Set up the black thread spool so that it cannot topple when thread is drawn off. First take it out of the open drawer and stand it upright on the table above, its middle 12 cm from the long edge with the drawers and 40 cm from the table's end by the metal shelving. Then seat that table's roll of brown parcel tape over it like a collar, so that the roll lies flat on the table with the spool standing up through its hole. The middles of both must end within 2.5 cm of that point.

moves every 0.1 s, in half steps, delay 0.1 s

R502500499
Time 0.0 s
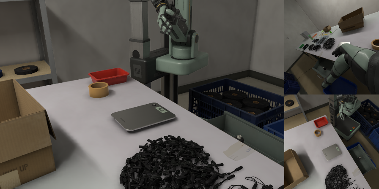C522 R541546581572548450436520426096t515488623i521606624m504606625r487607622e532535645

R508510488501500502500t500503501i500497501m500496500r500496500
R517526470502500505500t500507501i500493501m500493500r500493500
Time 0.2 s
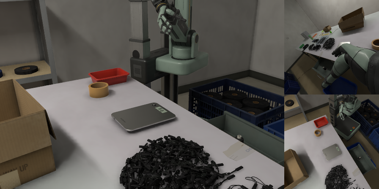C522 R541546581572548450436520426096t515488623i521606624m504606625r487606622e532535645

R531548447504500509500t500510501i500490501m500490500r500490500
R539566427506500513500t500511500i500490500m500490500r500490500
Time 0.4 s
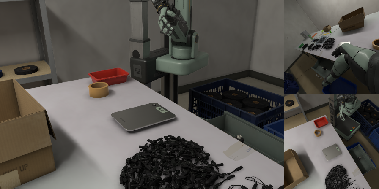C522 R543550577571550451435519426088t515495624i521598626m504599625r488599622e534537642

R547578415507502516500t500510500i500491500m500489500r500490500
R551582409508502518500t500510500i500490500m500489500r500490500
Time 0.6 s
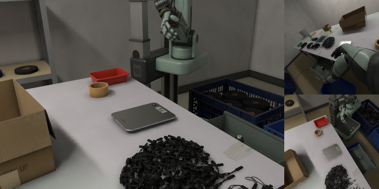C522 R546557570569554452434518427075t515502624i521592626m504592625r488592622e537541636

R553586408508502518500t500506500i500496500m500495500r500495500
R552586406508502518500t500504500i500496500m500496500r500496500
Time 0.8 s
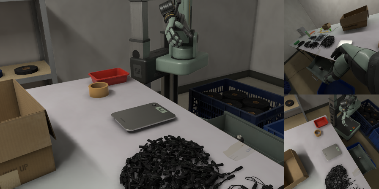C522 R551564562566559453433516427064t515507624i521586626m504586625r488587622e542545629

R552588406507502516500t500505500m500499500
R554588405508502518500t500514500i500493500m500496500r500498500
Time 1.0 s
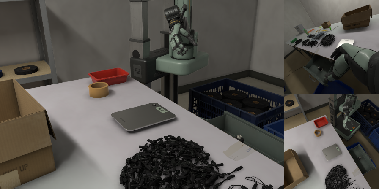C522 R554570556563562454432515428062t515508624i521586626m504586625r488586622e544547625

R554588405506502519500t500501500i500499500m500499500
R554586405506502519500t500496500
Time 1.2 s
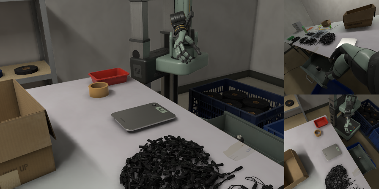C522 R559580546559568456431513429051t515516625i521582626m504584625r488585622e551553613

R552586406507502516500
R552588406507500516500
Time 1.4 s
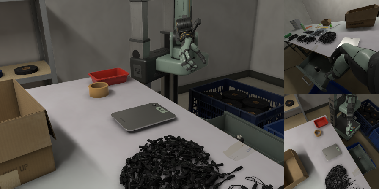C522 R563588538555571457430511429058t515510625i521584626m504584625r488585622e556558605

R551588404508500518500
R552588406508502518500
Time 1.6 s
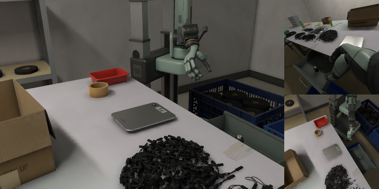C522 R567596530552575459430509429059t515510624i521584626m504584625r488585622e560563596

R552588406508502518500
R552588406507502516500
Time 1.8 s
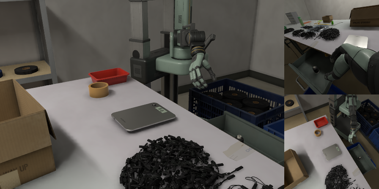C522 R570602523548578460429508430059t515509624i521584626m504584625r488585622e563565592

R552588406507500516500
R552586406507500516500
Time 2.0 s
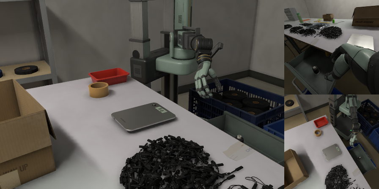C522 R575612513543582462429506430059t515509624i521584626m504584625r488585622e571573578

R550584411507502516500
R550580416506502517500
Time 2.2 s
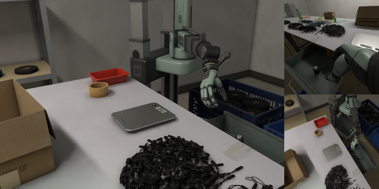C522 R580619505539585464428504430059t515509624i521584626m504584625r488585622e576578569

R543574426504502514500
R537566437505500511500
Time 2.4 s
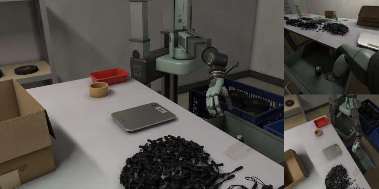C522 R583626498535587465428501431059t515509624i521584626m504584625r488585622e581584562

R530556451503500507500
R526548464502500505500
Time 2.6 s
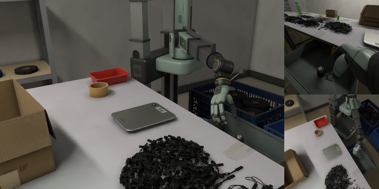C522 R586632493533589467428501431059t515509624i521584626m504584625r488585622e584588556

R516532477
R508518490
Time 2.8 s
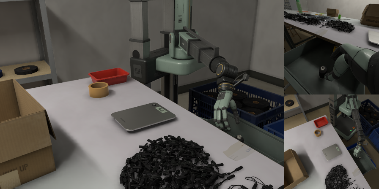C522 R588636491531589467428500431059t515509624i521584626m504584625r488585622e586591554

hold
hold
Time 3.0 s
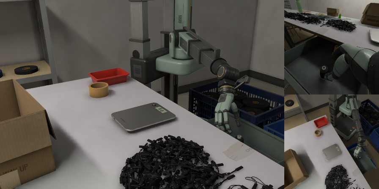C522 R588636490531589467428500431059t515509624i521584626m504584625r488585622e586592553

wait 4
R500496500
hold
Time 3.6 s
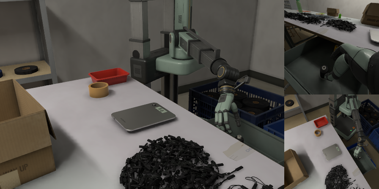C522 R588636490531589467428500431059t515509624i521584626m504584625r488585622e586592553

hold
hold
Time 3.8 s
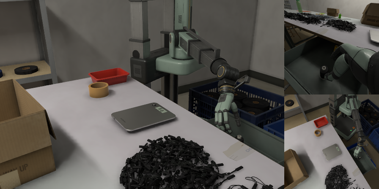C522 R588636490531589467428500431059t515509624i521584626m504584625r488585622e586591553

R508516494
R514536487
R519552483
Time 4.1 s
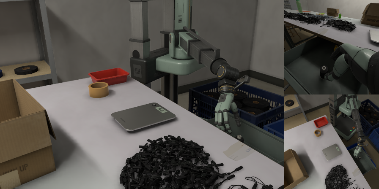C522 R588637490531589467428500431059t515509624i521584626m504584625r488585622e587593552

R518556481t500502500i500499500m500498500r500498500
R517552484t500505500i500496500m500495500r500495500
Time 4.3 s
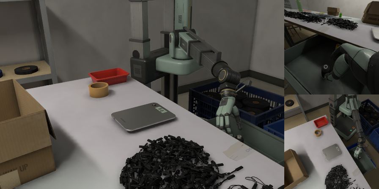C522 R590642488531589467428500431059t515509624i521584626m504584625r488585622e588598551

R515544484i500495500m500495500r500495500
R513534490t500501500i500499500m500499500r500496500
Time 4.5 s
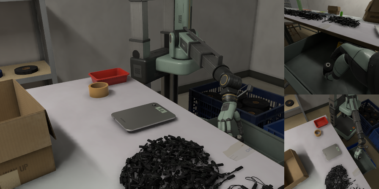C522 R591646487531589467428500431056t515511624i521583626m504582625r488583622e589600550

R509524491t500505500i500497500m500499500
R506514495t500501500i500498500m500499500
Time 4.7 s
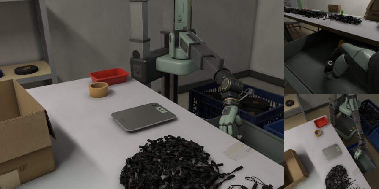C522 R592650486531589467428500431052t515513625i521580626m504580625r488579622e590604548

Rt500502500
Rt500499500
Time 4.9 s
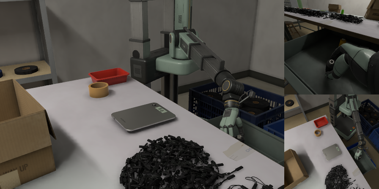C522 R593651485531589467428500431048t515516625i521578626m504579625r488579622e591604548

Rt500501500i500498500m500498500r500498500
Rt500505500i500494500m500495500r500495500
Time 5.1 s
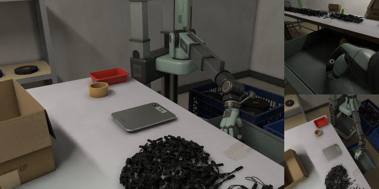C522 R593651485531589467428500431048t515515625i521578626m504579625r488579622e591604548

Rt500508500i500491500m500492500r500492500
Rt500510500m500490500r500490500
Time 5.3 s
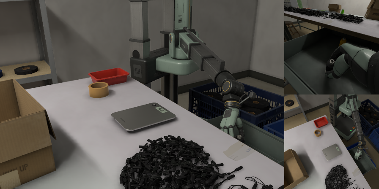C522 R593651485531589467428500431038t515520625i521572626m504574625r488574622e591604548

Rt500504500i500494500m500495500r500495500
Rt500500499i500498500m500499500r500495500
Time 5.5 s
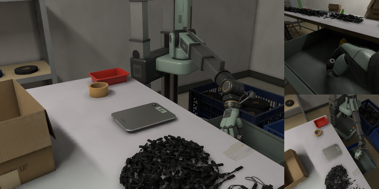C522 R593651485531589467428500431032t515522625i521569626m504570626r488569622e591604548

Rt500506498i500497499m500499499r500496500
Rt501512497i500495498m500497498
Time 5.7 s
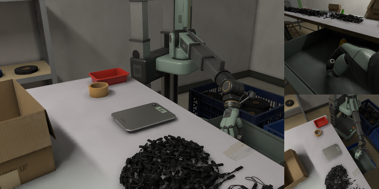C522 R593651485531589467428500431032t515522624i521568626m504571626r488566622e591604548

Rt501515497i500493498m500496498
Rt501511498i500494499m500496499
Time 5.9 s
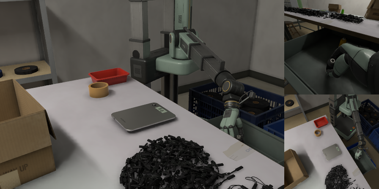C522 R593651485531589467428500431030t515524624i521568625m504571625r488565622e591604548

Rt500508499i500495499
hold
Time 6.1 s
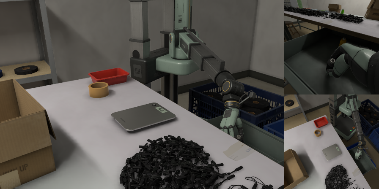C522 R593651485531589467428500431030t515524624i521568625m504571625r488565622e591604548

hold
R500476500
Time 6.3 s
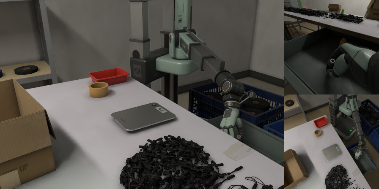C522 R593651485531589467428500431030t515524624i521568625m504570625r488565622e591604548

R500454500
R500426500
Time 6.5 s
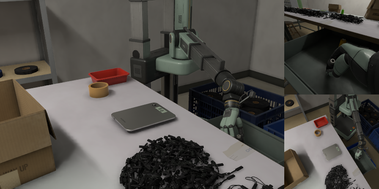C522 R593648485531589467428500431030t515524624i521568625m504570625r488565622e591602548

R500412500
R500406500t501510498
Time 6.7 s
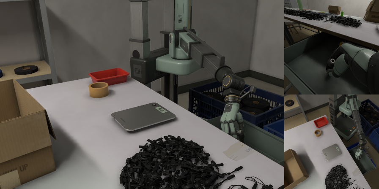C522 R593643485531589467428500431030t515524624i521568625m504570625r488565622e591599548

R500412500t501511498i499494499
R503424501t501513497
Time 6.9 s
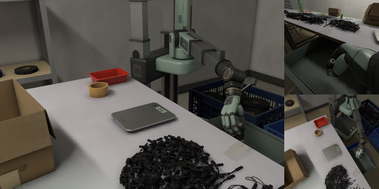C522 R593633485531589467428500431030t515524624i521568625m504571625r488565622e591589548

R503438501i499493498m500495499
R502460499t501514497i500491498m500493499r500498500
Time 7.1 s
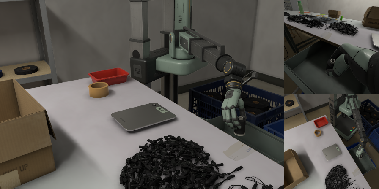C522 R593627485531589467428500431030t515524624i521568625m504571625r488565622e591584548

R500480500
Rm501494498
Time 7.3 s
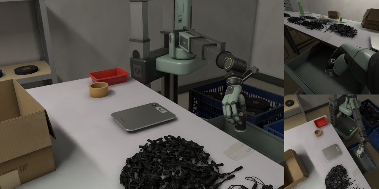C522 R593625485531589467428500431029t516524624i521568625m504570626r488563622e591582548

hold
hold
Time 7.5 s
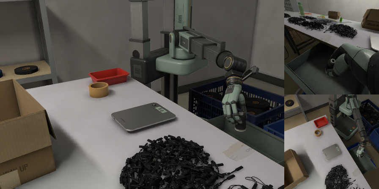C522 R593625485531589467428500431030t516524624i521567625m504570626r488563622e591582548

R483486512500506500500
R463472525500512500500
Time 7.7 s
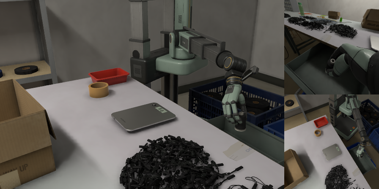C522 R592624486531589467427500432030t516524624i521567625m504570625r488563622e590581548

R438454543500520500500
R423444553500526500500
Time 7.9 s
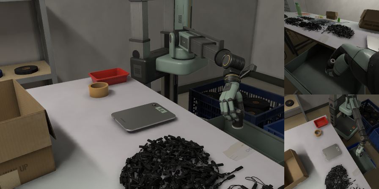C522 R587621489529589465424500435030t516524624i521567625m504570625r488563622e588578552

R413436559500528500500
R408432564501530502500
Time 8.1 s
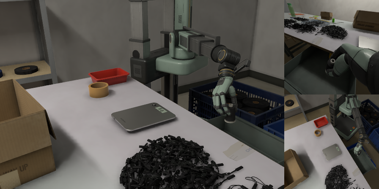C522 R580616494527589463418500442030t516524624i521567625m504570625r488563622e584574556

R406434564501530502500
R404434565501532502500
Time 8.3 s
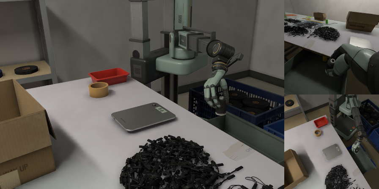C522 R572610500523589461414500450030t516524624i521567625m504570625r488563622e580569561

R403442566500532500500
R399450568500530500500
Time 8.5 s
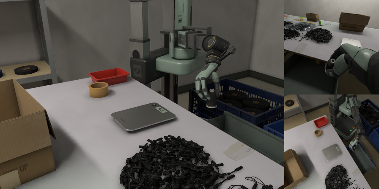C522 R563604506519589459409500458030t516524624i521567625m504570625r488563622e575565566

R398462570500528500500
R394472570501528502500
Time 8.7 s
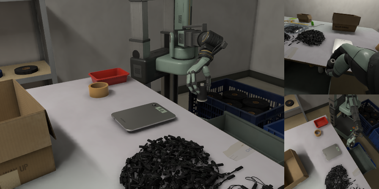C522 R556602510517589457407500464030t516524624i521567625m504570625r488563622e573563568

R393484573501528502500
R393492573500526500500
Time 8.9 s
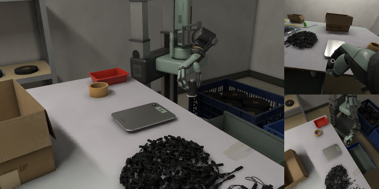C522 R547599517513589456404500472030t516524624i521567625m504570625r488563622e567561573

R391498574500524500500
R390500572501524502500
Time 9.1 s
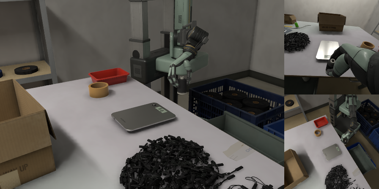C522 R537599523510589455402500480030t516524624i521567625m504570625r488563622e562560578

R391502574501524502500
R391504574501524502500t500513497i499493498
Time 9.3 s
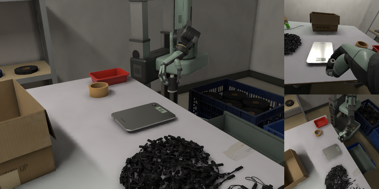C522 R525599531505589455401500489030t516524624i521567625m504570625r488563622e552561585

R391502574500524500500t500514497i499492498m500494498
R392502571500524500500
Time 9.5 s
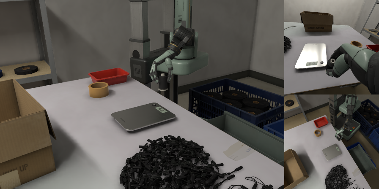C522 R515600538502589454400500496030t515524624i521567625m504570625r488563622e546561590

R392502571501526502500
R394506570501524502500
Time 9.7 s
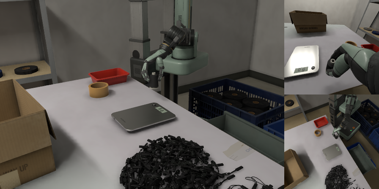C522 R508600543500589454400501501030t515524624i521567625m504570625r488563622e543561592

R401518567501522502500
R413532559500520500500
